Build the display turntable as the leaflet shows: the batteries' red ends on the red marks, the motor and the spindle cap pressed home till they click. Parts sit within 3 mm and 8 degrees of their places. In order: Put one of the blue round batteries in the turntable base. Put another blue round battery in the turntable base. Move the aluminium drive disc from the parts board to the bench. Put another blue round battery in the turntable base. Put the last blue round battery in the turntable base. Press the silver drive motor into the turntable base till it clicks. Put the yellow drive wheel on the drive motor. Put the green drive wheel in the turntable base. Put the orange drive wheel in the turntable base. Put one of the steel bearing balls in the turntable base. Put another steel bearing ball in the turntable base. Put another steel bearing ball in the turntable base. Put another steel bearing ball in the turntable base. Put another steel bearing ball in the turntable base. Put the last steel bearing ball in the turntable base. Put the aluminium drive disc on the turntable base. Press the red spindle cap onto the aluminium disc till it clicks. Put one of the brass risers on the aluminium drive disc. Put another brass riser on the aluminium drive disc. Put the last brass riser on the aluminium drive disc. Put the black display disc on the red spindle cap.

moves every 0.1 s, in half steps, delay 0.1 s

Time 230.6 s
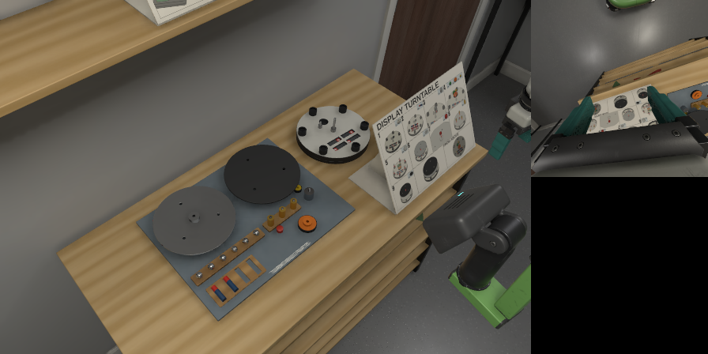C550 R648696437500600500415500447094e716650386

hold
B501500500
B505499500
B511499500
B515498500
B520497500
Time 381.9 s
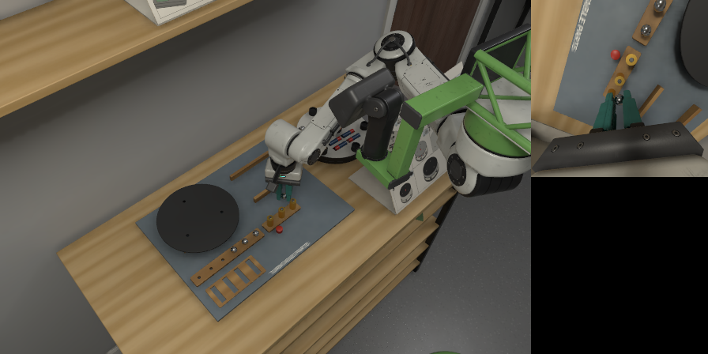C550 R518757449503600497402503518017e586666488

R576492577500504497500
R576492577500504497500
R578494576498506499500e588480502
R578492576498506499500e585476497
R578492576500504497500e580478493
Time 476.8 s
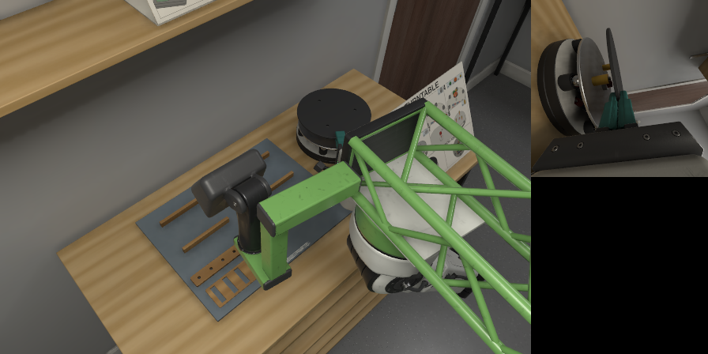C550 R560749501494501600501400501006e614732375

hold
R498498499506500499500
hold
hold
hold
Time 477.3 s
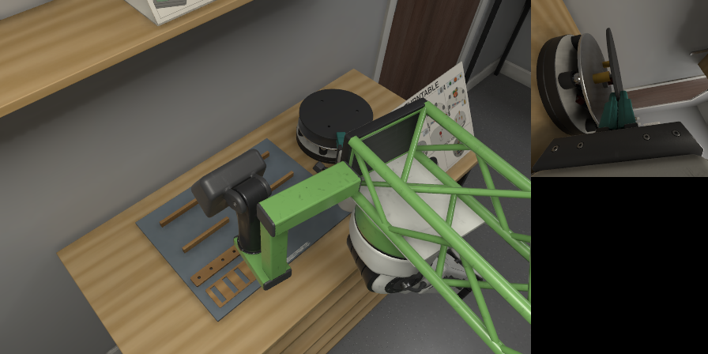C550 R561750501496500600501400500006e611735373

R500496500
R500496500504500498500
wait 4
R500496500
R502494501
hold
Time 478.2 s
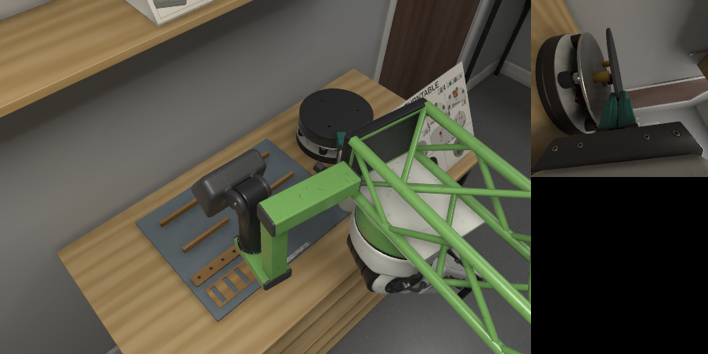C550 R561750501496499600500400499006e611735374

R500496500
hold
hold
R497500500
R494504501
R497504500
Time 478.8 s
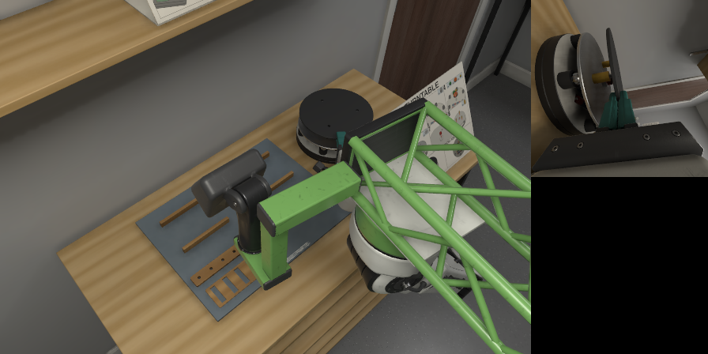C550 R560750501496499600500400499006e611735374

R500502500
R500502500
R498504499
R500504500
R500504500
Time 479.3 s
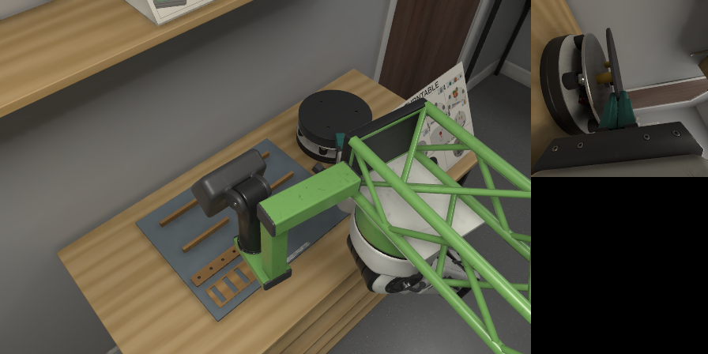C550 R560752501496499600500400499006e610736373

R500502500
hold
hold
hold
hold
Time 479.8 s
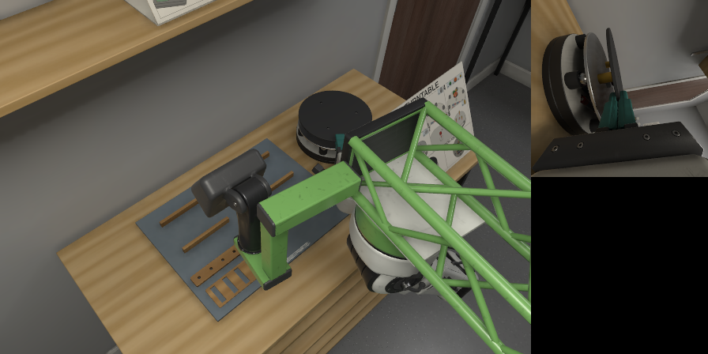C550 R560752502496499600500400499006e609736373

R500498500498500499512
hold
hold
hold
hold
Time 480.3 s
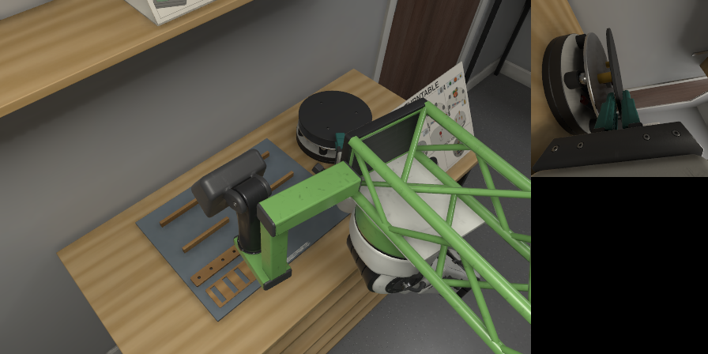C550 R560752502496500600500400500018e610736374

hold
R502500488
R501500470
R502498456500500500532
R503496448
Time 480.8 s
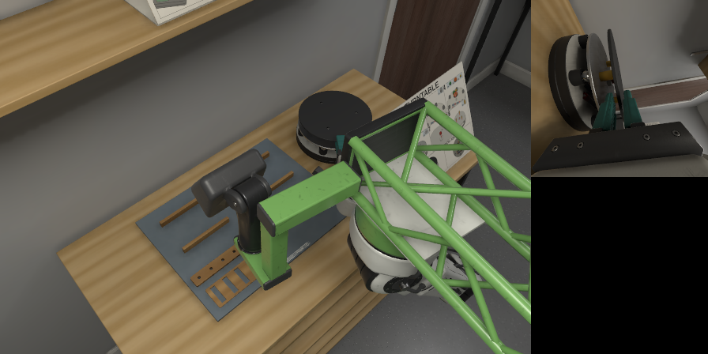C550 R560752497496500600500400500018e611736371

R503480448
R500456449
R501448457
R501454467
R500470482
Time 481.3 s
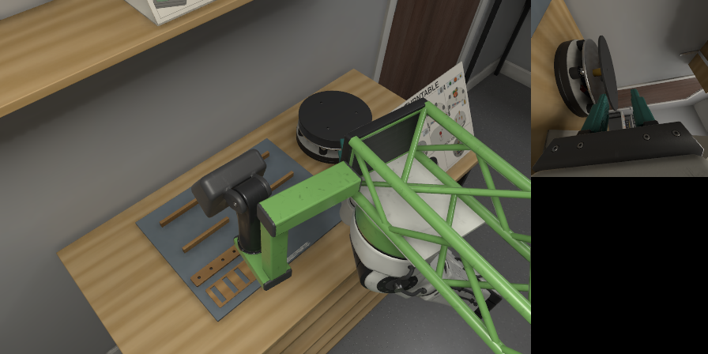C550 R561744484496500600500400500045e617733361

R501486493
hold
hold
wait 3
R498502499
hold
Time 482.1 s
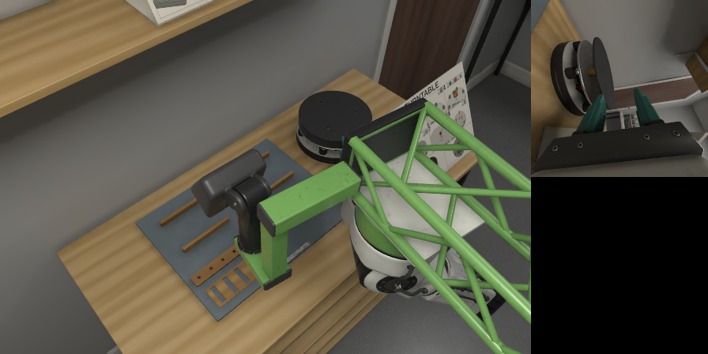C550 R561741483496500600500400500050e619731361

R500500500
hold
hold
hold
hold
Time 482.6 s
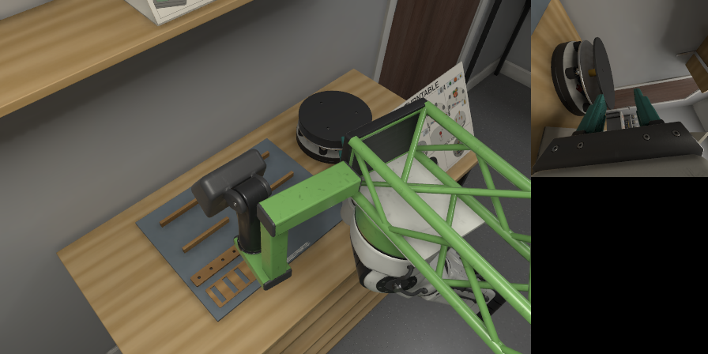C550 R561741483496500600500400500050e619731360

hold
hold
hold
hold
hold
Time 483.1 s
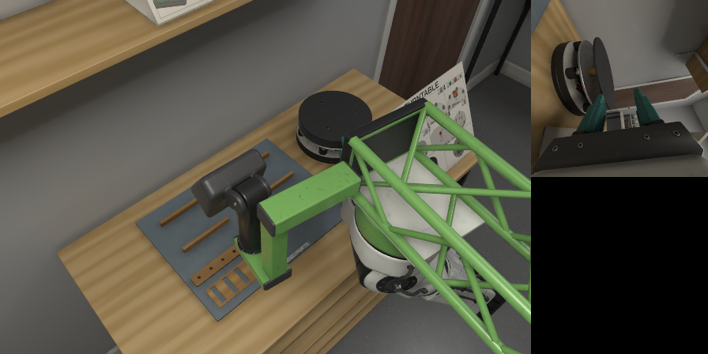C550 R561741483496500600500400500050e619731360

done
